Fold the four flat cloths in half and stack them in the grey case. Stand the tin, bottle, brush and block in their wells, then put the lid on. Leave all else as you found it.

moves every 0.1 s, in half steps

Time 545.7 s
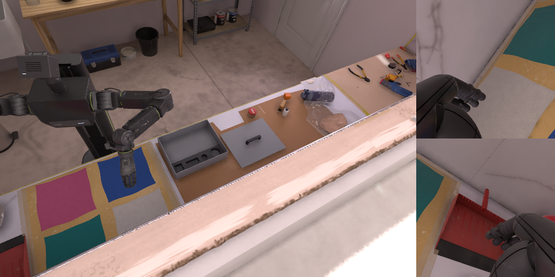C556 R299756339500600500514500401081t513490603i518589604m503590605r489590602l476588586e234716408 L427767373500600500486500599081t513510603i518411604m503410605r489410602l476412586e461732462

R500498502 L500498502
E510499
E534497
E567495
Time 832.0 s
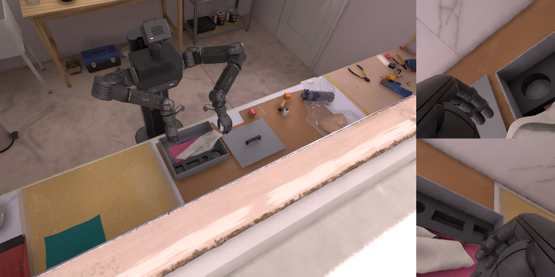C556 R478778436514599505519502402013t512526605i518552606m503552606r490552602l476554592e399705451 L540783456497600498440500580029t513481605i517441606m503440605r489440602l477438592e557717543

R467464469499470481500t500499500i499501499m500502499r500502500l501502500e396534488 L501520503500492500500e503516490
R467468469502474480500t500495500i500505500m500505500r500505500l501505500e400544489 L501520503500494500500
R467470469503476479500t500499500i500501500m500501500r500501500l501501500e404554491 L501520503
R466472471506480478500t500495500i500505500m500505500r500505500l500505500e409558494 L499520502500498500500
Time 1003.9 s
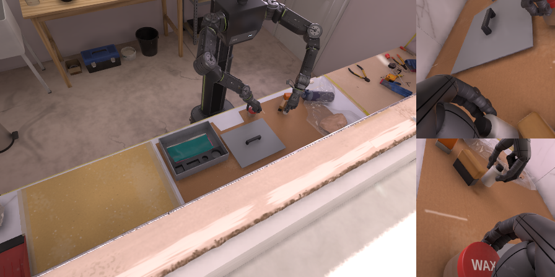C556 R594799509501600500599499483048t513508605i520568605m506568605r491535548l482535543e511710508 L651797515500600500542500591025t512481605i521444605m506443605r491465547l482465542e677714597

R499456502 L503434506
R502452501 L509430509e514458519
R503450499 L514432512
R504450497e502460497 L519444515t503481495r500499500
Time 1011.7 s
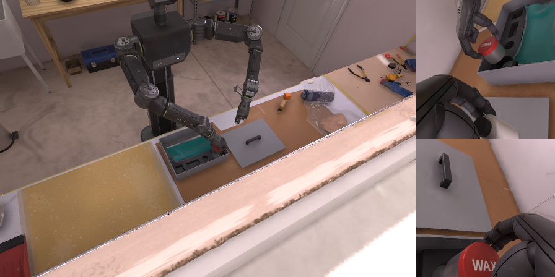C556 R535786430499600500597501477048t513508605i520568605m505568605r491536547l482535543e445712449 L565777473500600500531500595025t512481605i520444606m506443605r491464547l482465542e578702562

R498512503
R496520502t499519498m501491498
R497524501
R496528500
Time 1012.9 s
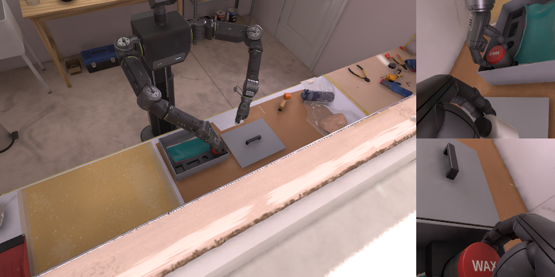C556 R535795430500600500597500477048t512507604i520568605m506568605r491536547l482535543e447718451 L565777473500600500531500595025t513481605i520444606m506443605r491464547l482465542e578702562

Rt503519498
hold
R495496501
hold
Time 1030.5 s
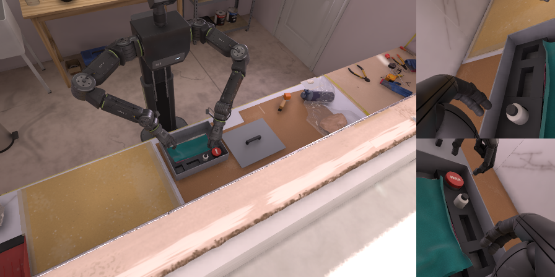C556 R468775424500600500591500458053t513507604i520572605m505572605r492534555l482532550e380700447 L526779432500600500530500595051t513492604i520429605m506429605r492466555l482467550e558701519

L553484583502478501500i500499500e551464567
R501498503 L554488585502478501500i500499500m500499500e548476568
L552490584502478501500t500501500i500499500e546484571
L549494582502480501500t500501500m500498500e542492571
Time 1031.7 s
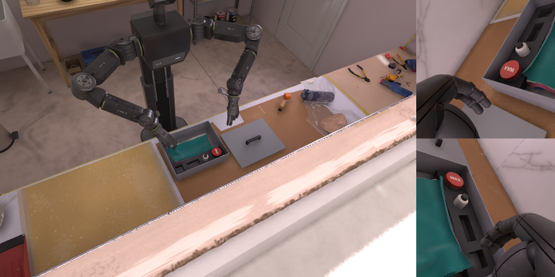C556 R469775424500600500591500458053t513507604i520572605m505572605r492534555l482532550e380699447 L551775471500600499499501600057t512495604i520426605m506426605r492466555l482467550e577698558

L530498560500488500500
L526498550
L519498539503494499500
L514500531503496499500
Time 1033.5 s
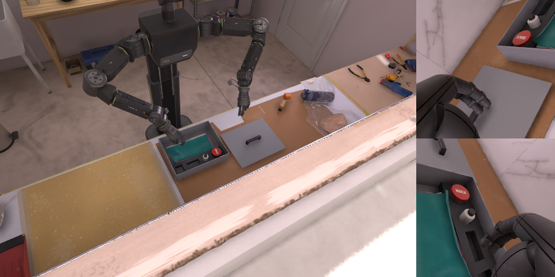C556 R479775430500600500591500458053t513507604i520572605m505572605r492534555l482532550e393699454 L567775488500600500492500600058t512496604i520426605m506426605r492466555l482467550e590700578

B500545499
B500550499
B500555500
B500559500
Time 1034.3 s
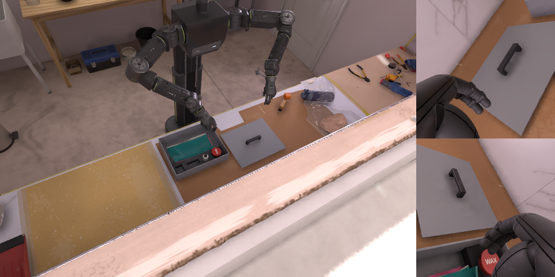C556 R523775456500600500591500458053t513507604i520572605m505572605r492534555l482532550e435699479 L612775514500600500493500600058t512496604i520426605m506426605r492466555l482467550e633700603

B500568500
B500568499
B500567499
B500565500
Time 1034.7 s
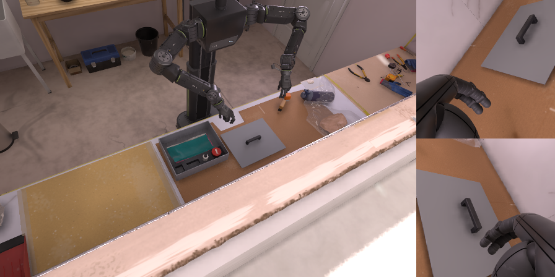C556 R546775470500600500591500458053t513507604i520572605m505572605r492534555l482532550e461699494 L634775528500600500493500600058t512496604i520426605m506426605r492466555l482467550e659700618

B500563500
B500561500
B500558500
B500553500
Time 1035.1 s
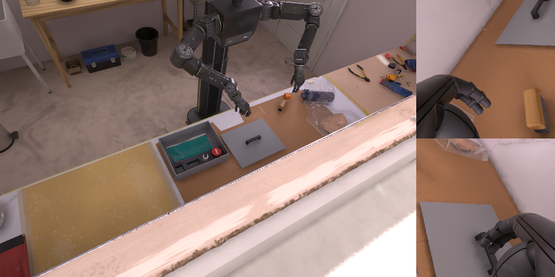C556 R572775485500600500591500458053t513507604i520572605m505572605r492534555l482532550e484699508 L661775543500600500493500600058t512496604i520426605m506426605r492466555l482467550e682700631

B500548500
B500544500
B500539499
B500533499
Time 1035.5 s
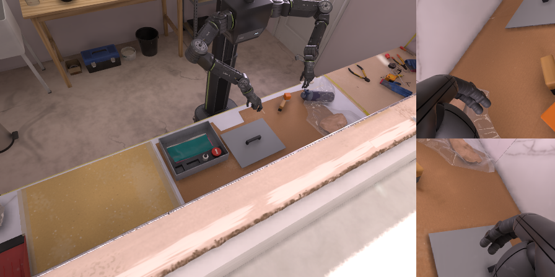C556 R589775495500600500591500458053t513507604i520572605m505572605r492534555l482532550e501699518 L678775553500600500493500600058t512496604i520426605m506426605r492466555l482467550e699700641

B500526500
B500520500
B500513500
B500507500
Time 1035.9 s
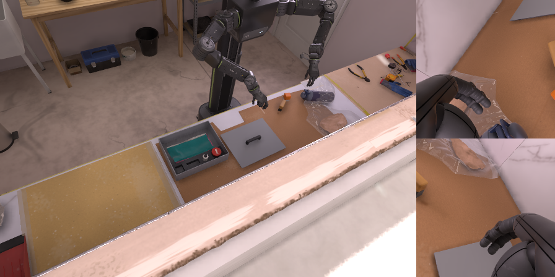C556 R597775500500600500591500458053t513507604i520572605m505572605r492534555l482532550e509699523 L686775558500600500493500600058t512496604i520426605m506426605r492466555l482467550e707700645

hold
hold
hold
hold
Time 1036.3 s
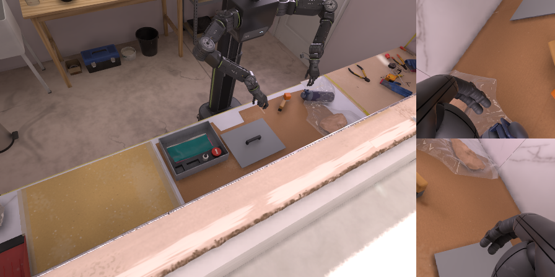C556 R597775500500600500591500458053t513507604i520572605m505572605r492534555l482532550e509699523 L686775558500600500493500600058t512496604i520426605m506426605r492466555l482467550e707700646

hold
R511498509t500502500m500499500
R521498515t500501500
R539500525500502500500i500499500
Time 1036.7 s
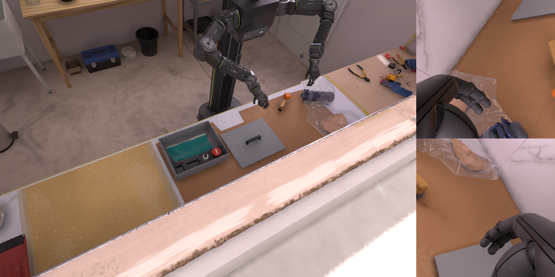C556 R598775500500600500591500458052t513508604i520572605m505572605r492534555l482532550e510700523 L686775558500600500493500600058t512496604i520426605m506426605r492466555l482467550e707700646

R554500534i500499500
R570502543500504500500i500499500
R579504551
R585506552i500499500m500499500e584516480
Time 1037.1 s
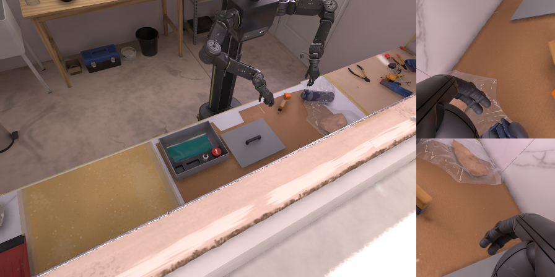C556 R609775507499600501590501456051t513508604i520571605m505571605r492534555l482532550e519702520 L686775558500600500493500600058t512496604i520426605m506426605r492466555l482467550e707700646

R584508551498502499500t500501500e586518483
R580512549e584516487
R578512548498504499500
R575514546i500499500
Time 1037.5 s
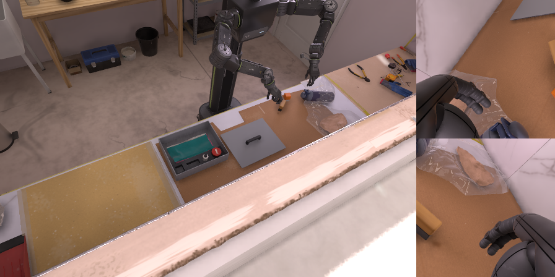C556 R623777514499600500589501455050t513508604i520571605m505571605r492534555l482532550e532704517 L686775558500600500493500600058t512496604i520426605m506426605r492466555l482467550e707700646

R572516547t500501500
R569518545m500499500
R565522543
R562528541i500499500
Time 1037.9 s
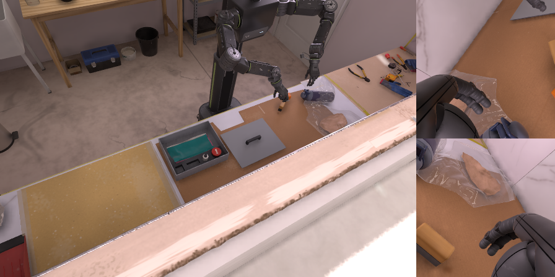C556 R634780521499600500589501454049t513509604i520570605m505570605r492534555l482532550e545709517 L686775558500600500493500600058t512496604i520426605m506426605r492466555l482467550e707700646

R558534539t500501500e571532514
R551544535m500499500e563536516
R546550529e557534517
R532546524e544536516
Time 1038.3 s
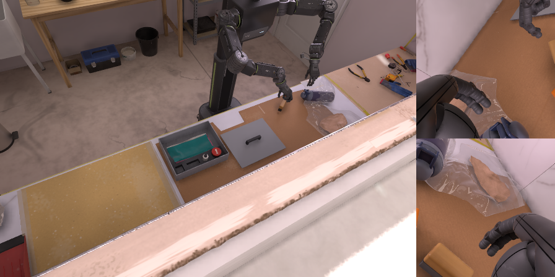C556 R644787527499600500589501454047t513510604i520569605m505569605r492534555l482532550e556714519 L686775558500600500493500600058t512496604i520426605m506426605r492466555l482467550e707700646

R522536518e531530514
R512522512e520520509
hold
hold
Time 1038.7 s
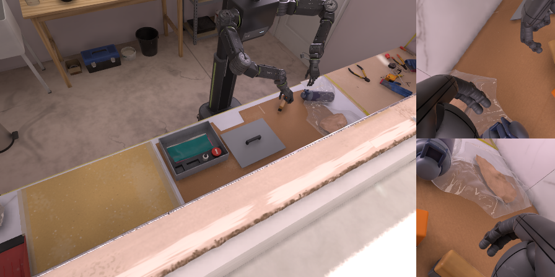C556 R648792529499600500589501454047t513510604i520569605m505569606r492534555l482532550e560718521 L686775558500600500493500600058t512496604i520426605m506426605r492466555l482467550e707700646

hold
hold
R497506501t500503500i500499500m500498500
R497512501t500508500i500496500m500496499r500500499l500501499
R497520501t500501500i500499500m500499500r500500501l500501500
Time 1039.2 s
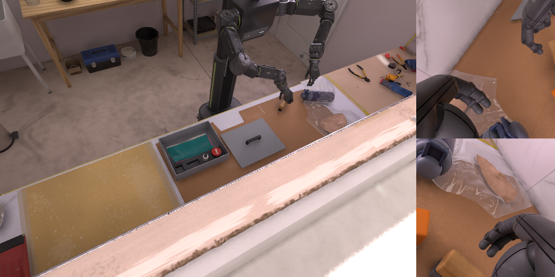C556 R648793530500600500589500454044t513511604i520569605m505568605r492534555l482533550e560719521 L686775558500600500493500600058t512496604i520426605m506426605r492466555l482467550e707700646

R497526501501500498500t500506499i500496499m500496499r500500499l500500499
R496530500t500499500i500499500m500499500r500500501l500500501
R496530500i500498500m500499500
R496526500
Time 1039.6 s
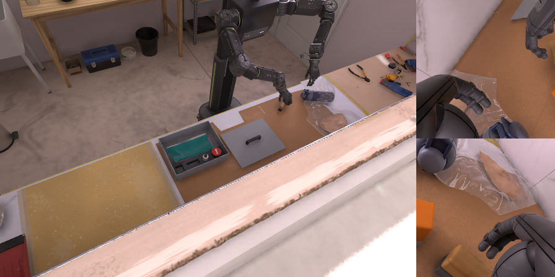C556 R648797530500600500589500455037t513515604i520565605m505565605r492534555l482533550e560722522 L686775558500600500493500600058t512496604i520426605m506426605r492466555l482467550e707700646

R497522501t500499500
R497514501
Rr500500499
R497502501
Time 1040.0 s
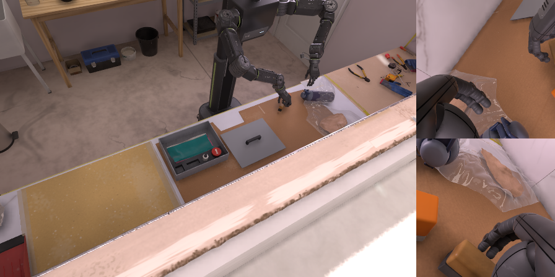C556 R648801529500600500589500455039t513514604i520564605m505565605r492534556l482533550e560724523 L686775558500600500493500600058t512496604i520426605m506426605r492466555l482467550e707700646

hold
hold
Rt500505500i500495500m500495500
hold
Ri500495500m500495500
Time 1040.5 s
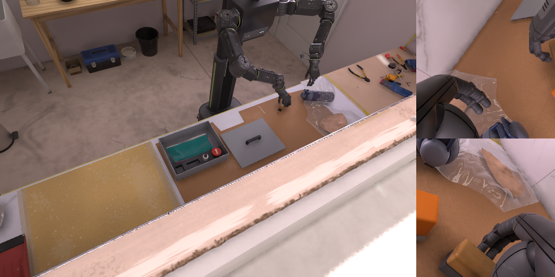C556 R648801529500600500589500454034t513516604i520562605m505562605r492534555l482533550e560724523 L686775558500600500493500600058t512496604i520426605m506426605r492466555l482467550e707700646

Rt500504500i500496500m500495500
Rt500504500i500496500m500496500
Rt500504500i500496500m500495500
Rt500499500m500495500
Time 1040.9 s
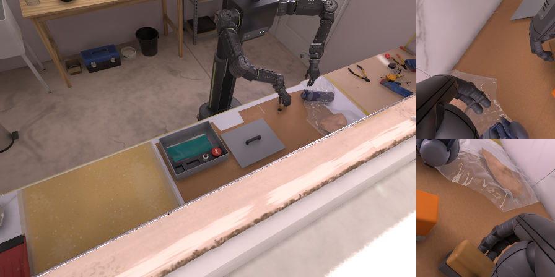C556 R648801529500600500589500454024t513520605i520557605m505557605r492534555l482533550e560724523 L686775558500600500493500600058t512496604i520426605m506426605r492466555l482467550e707700646

Rt500504499i500499499m500499499l500500499
Rt501512497i499496499m500497498r500500498l500500498
Rt501519495i499494498m500495497
Rt501518495i499492498m500493497r500500497l501500498
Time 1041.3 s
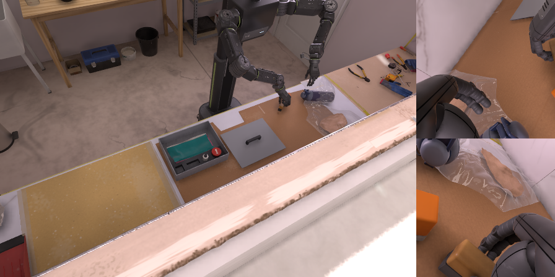C556 R648801529500600500589500454022t513522604i520556605m505556605r492534554l482533549e560724523 L686775558500600500493500600058t512496604i520426605m506426605r492466555l482467550e707700646

Ri499491497m500491497l501500498
Rr500500498
Ri499491498r500500498l500500498
Rr500500498
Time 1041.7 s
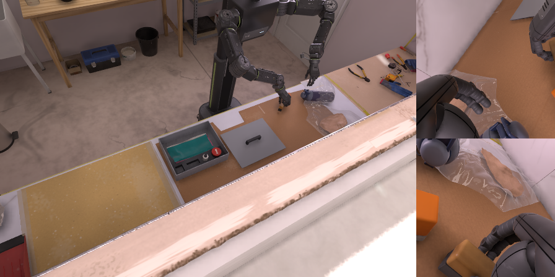C556 R648801529500600500589500454021t513522604i520556605m506556605r492534551l482533547e560724523 L686775558500600500493500600058t512496604i520426605m506426605r492466555l482467550e707700646

hold
Rr500500498l500500498
hold
R497496501
R497490501 L499498502
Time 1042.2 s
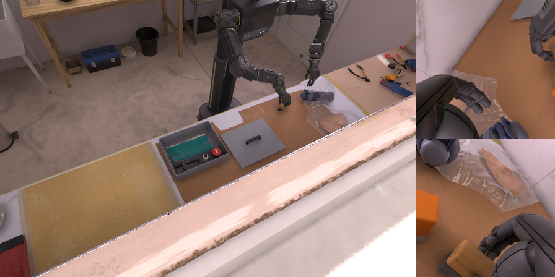C556 R648801529500600500589500454021t513522604i520556605m506556605r492533549l482533544e560724523 L686775558500600500493500600058t512496604i520426605m506426605r492466555l482467550e707700646

R497480501t502517495r500501499l500501499 L501498503
R497468501
R497456501e496470491
R493440496e494458487
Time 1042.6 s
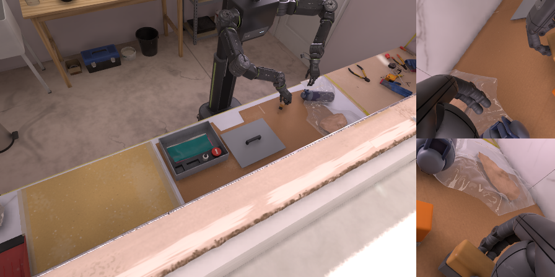C556 R648797529500600500589500454021t513522604i520556605m506556605r492534548l482534543e560722522 L686775558500600500493500600058t512496604i520426605m506426605r492466555l482467550e707700646

R486430492r500501499l500501499e484450484
R478428482e475450483
R471436478e470454485
R465452473500502500500
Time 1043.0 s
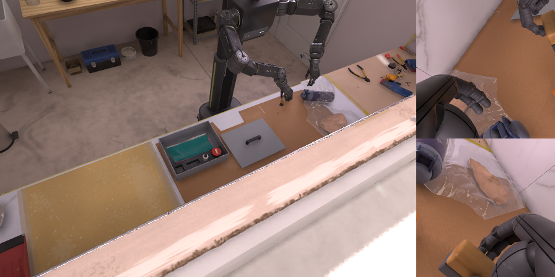C556 R645785526500600500589500454021t513522604i520556605m506556605r492535547l481535542e556714519 L686775558500600500493500600058t512496604i520426605m506426605r492466555l482467550e707700646

R462466471
R457476466500504500500
R454480464500506500500
R452482460500510500500
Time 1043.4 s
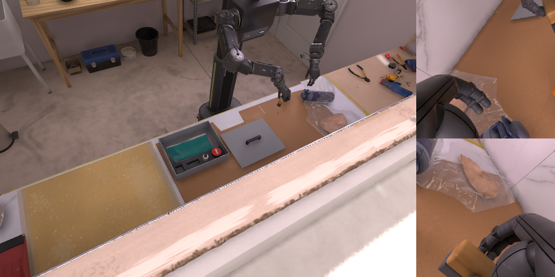C556 R638781521501600500588499452021t513522604i520556605m506556605r492535547l481535542e548710518 L686775558500600500493500600058t512496604i520426605m506426605r492466555l482467550e707700646

R448484458500512500500 L495498501
R443486455500514500500e449482496 L484498500498498499500
R438488452500514500500 L472500497498496499500
R434488447500516500500 L451504492496494500500
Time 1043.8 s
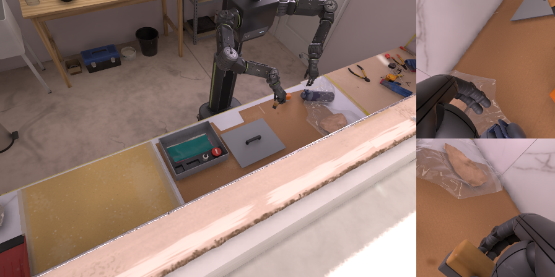C556 R629779513501600500584499445021t513522604i520556605m506556605r492535547l481535542e540708517 L684775558500600499492501600058t512496604i520426605m506426605r492466555l482467550e707700646

R430490445500520500500 L438506487496492500500
R428492441500522500500 L427512485494492499500
R426494440500522500500 L428516484494492499500
R430496445500520500500e452490507 L433524484494494499500
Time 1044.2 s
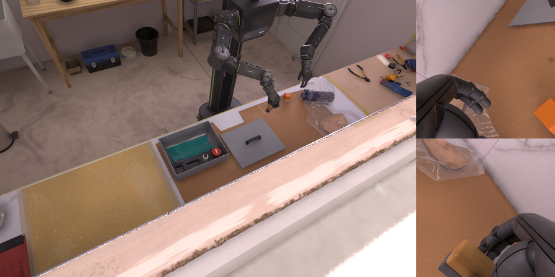C556 R619778504501600500578499437021t513522604i520556605m506556605r492535547l481535542e529707518 L674777555501600497488503599058t512496604i520426605m506426605r492466555l482467550e707704640

R438496452500518500500e454490508 L439528485496494500500
R451496462499514502500 L446532485
R462498471499512502500 L454538484
R475500483 L460546486
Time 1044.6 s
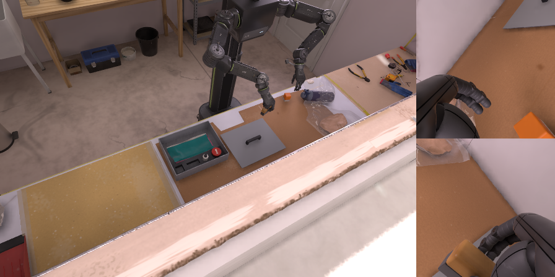C556 R610777497501600500572499430021t513522604i520556605m506556605r492535547l481535542e522706519 L665782552501600495485505599058t512496604i520426605m506426605r492466555l482467550e706710632

L466550487e486532457
L473548491
L482540494
L489526498
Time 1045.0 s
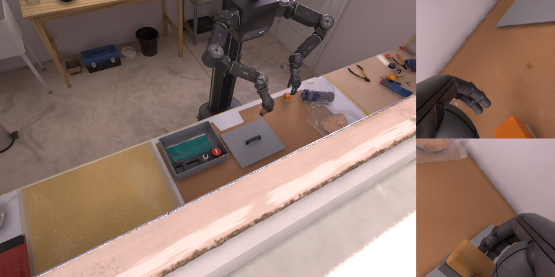C556 R608777496500600500571499429021t513522604i520556605m506556605r492535547l481535542e521706519 L660791550501600495485505599058t512496604i520426605m506426605r492466555l482467550e703715626

hold
hold
R499498502
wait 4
L500498500
hold
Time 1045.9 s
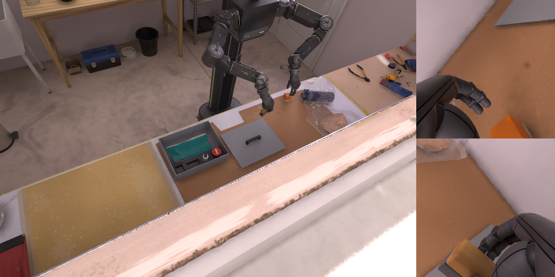C556 R608777496500600500571499429021t513522604i520556605m506556605r492535547l481535542e521706519 L660792550501600495485505599058t512496604i520426605m506426605r492466555l482467550e703716625

hold
hold
L499506502
L499514502t500499500
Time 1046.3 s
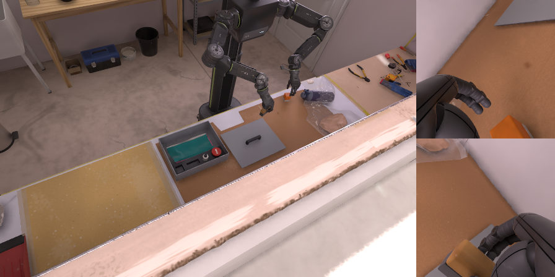C556 R608777496500600500571499429021t513522604i520556605m506556605r492535547l481535542e521706519 L660792550501600495485505599058t512496604i520426605m506426605r492466555l482467550e703716625

L499522502t500494500i500503500m499503500
L500526500t500498500i500502500m499502500
L500528500t500496500i500502500m500502500
L500530500t501491500i500505500m500505500r500500498l500499498
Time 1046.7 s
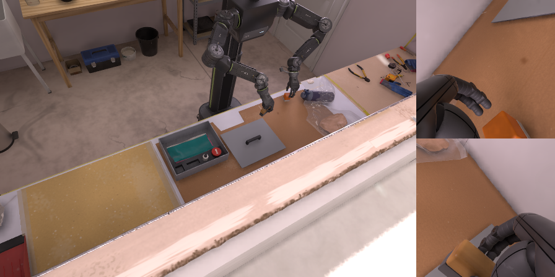C556 R608777496500600500571499429021t513522604i520556605m506556605r492535547l481535542e521706519 L660797550501600495485505599051t513491604i520428605m505428605r492466555l482467550e702719625

L499528502t500498500i500501500m500501500r500501500l501500500
L499524502t500502500
Li500499500m500499500r500500501l500500501
Lt500503500
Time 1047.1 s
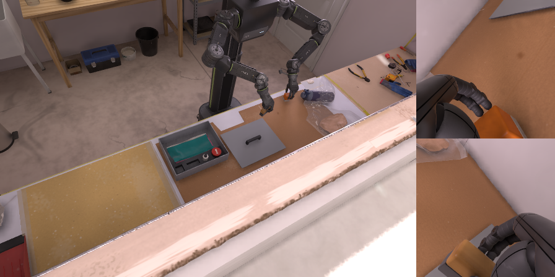C556 R608777496500600500571499429021t513522604i520556605m506556605r492535547l481535542e521706519 L660801549501600495485505599049t513491605i520429605m505429605r492466555l482467550e701722624

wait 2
Lt500497500i500503500m500502500
Lt500495500i500505500m500505500
Lt500495500i500505500
Lt500496500i500505500m500505500
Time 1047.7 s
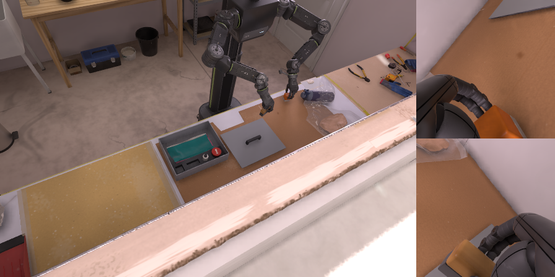C556 R608777496500600500571499429021t513522604i520556605m506556605r492535547l481535542e521706519 L660801549501600495485505599042t513488605i520434605m505433605r492466556l482467550e701722624

Lt500496500i500505500m500505500
Lt500496500i500505500m500505500
Lt500501500i500503500m500504500
Lt500497500m500501500
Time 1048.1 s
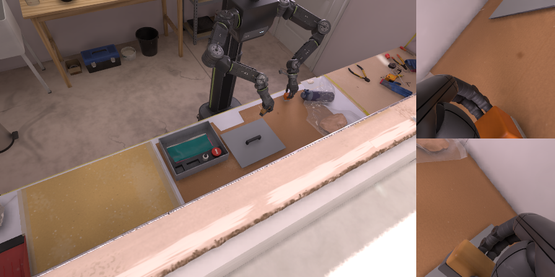C556 R608777496500600500571499429021t513522604i520556605m506556605r492535547l481535542e521706519 L660801549501600495485505599036t513486605i520438606m505438605r492466556l482467550e701722624

Lt501489498i499504499m500503499r500500498l501500499
Lt501481496i499507498m500506498l501500498
Lt501481496i499508498m500507498r500500497
Lt501481496i499510498m500509498l500500498
Lr500500498l500500498
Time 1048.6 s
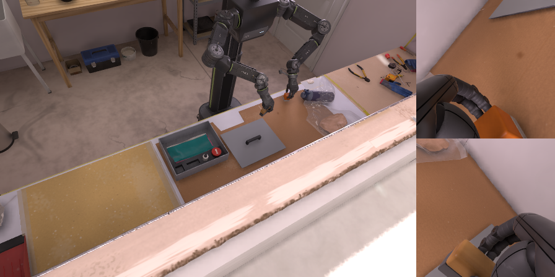C556 R608777496500600500571499429021t513522604i520556605m506556605r492535547l481535542e521706519 L660801550501600495485505599033t513484604i520438605m505438605r492466552l482467547e701722624

Lr500500498
Lr500500498l501500498
hold
Lr500500498l500500498
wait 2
L499488502r500499498l500499499
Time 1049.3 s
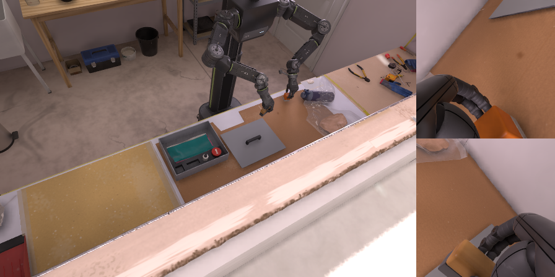C556 R608777496500600500571499429021t513522604i520556605m506556605r492535547l481535542e521706519 L660801549501600495485505599033t513484604i520438605m505438605r492466549l482467544e701722624

L499476502
L499456502e507470500
L502442501e509462501
L507428500e512454507
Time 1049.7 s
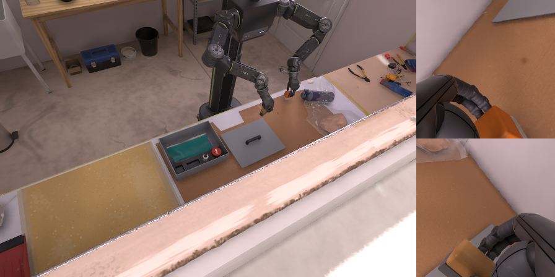C556 R608777496500600500571499429021t513522604i520556605m506556605r492535547l481535542e521706519 L660796549501600495485505599033t513484604i520438605m505438605r492466548l482466543e702718625

L511422497e513450510
L517428494e509452508
L526440492m499509497r500499499l500499499
L535454488500496500500
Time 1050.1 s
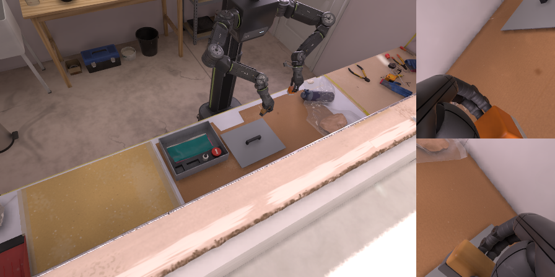C556 R608777496500600500571499429021t513522604i520556605m506556605r492535547l481535542e521706519 L663783548501600495485505599033t513484604i520439605m505438605r492465547l482466543e704710627

L545462487500494500500
L558470483500490500500
L571474481500488500500
L578480481500486500500
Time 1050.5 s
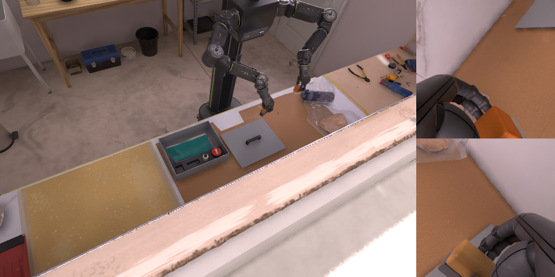C556 R608777496500600500571499429021t513522604i520556605m506556605r492535547l481535542e521706519 L670779546501600495481505598033t513484604i520439605m505439605r492465547l482465542e705706629

L581484480498484499500
L571490481498486499500
L556494487498488499500e499492497
L535496492
